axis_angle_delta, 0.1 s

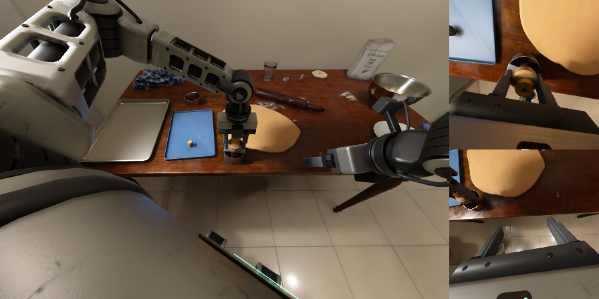R 416 -74 916, 41 34 -85, 64 -77 0, 90. L 411 176 829, -1 0 -100, 49 -87 0, 49. Head 30 52. Camera 105 38 1224, 53 31 -78, 51 -86 0

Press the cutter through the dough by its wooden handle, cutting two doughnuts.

right position: 0.0 0.0 0.0
left position: 0.0 0.0 0.2; gripper: 3.9
head: -0.1 0.0
